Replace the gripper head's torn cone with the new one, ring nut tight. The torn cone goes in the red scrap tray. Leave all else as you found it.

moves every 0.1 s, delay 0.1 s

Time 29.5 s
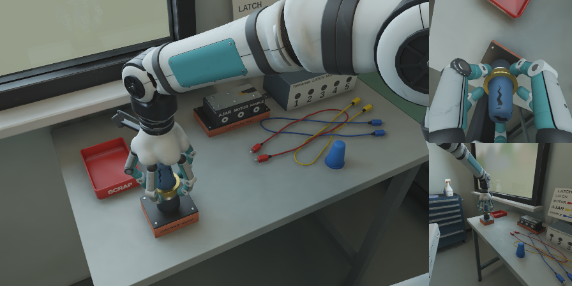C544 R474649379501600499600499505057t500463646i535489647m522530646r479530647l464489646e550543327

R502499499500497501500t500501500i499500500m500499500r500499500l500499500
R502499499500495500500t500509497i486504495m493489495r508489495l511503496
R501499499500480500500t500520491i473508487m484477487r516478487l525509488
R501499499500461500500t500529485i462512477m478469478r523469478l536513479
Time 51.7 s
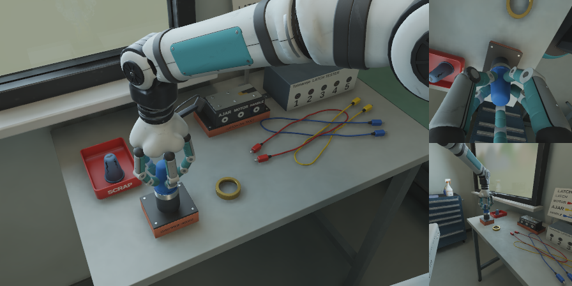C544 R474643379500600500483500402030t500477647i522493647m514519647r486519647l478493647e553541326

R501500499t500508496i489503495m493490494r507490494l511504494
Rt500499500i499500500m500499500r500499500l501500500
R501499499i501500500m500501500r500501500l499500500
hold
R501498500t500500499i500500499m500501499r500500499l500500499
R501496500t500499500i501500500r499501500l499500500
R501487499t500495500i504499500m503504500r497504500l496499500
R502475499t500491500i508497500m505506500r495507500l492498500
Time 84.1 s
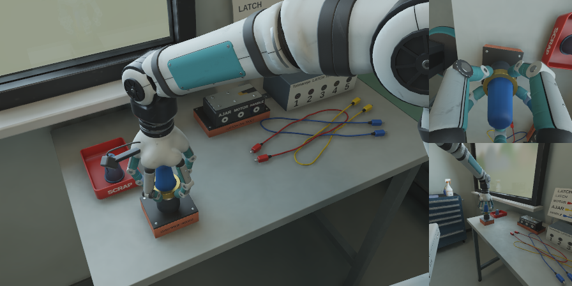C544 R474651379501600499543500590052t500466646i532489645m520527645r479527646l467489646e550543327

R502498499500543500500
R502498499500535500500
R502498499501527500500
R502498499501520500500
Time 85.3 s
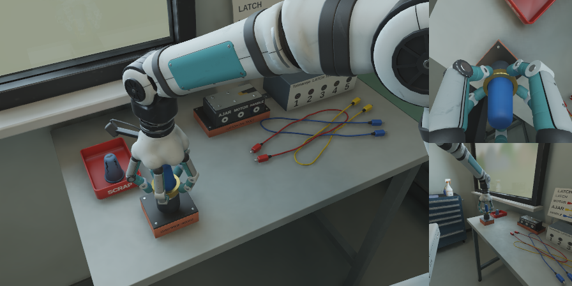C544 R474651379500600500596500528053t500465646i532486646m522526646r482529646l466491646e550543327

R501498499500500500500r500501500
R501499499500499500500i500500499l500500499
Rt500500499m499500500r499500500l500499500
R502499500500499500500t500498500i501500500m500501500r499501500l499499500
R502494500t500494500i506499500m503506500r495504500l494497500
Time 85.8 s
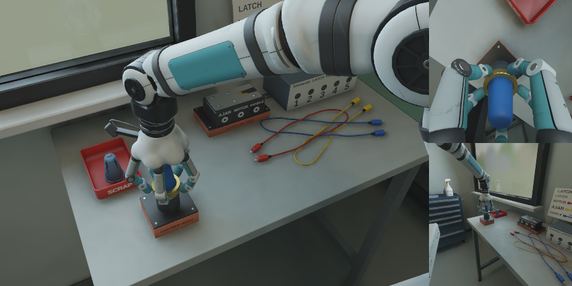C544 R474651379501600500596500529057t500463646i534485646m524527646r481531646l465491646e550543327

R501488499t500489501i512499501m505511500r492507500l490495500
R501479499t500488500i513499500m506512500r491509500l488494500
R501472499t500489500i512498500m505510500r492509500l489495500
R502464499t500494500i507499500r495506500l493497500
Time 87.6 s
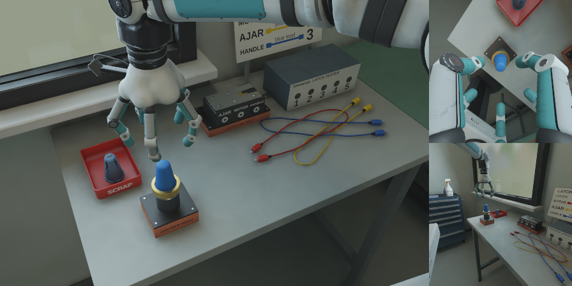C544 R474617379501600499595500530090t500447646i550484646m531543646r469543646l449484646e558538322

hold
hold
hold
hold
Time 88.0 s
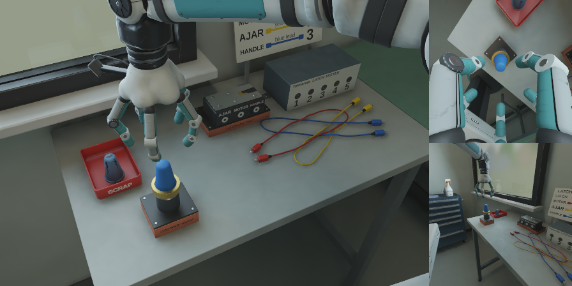C544 R474617379501600499595500530090t500447646i550484646m531543646r469543646l449484646e558538322

hold
hold
hold
hold
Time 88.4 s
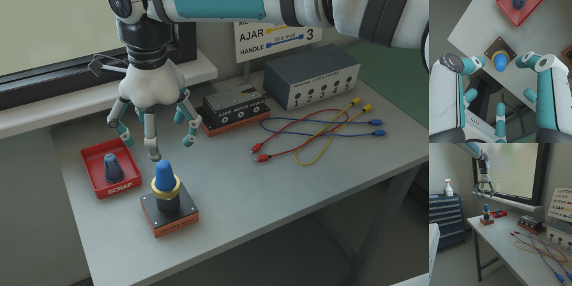C544 R474617379501600499595500530090t500447646i550484646m531543646r469543646l449484646e558538322

done
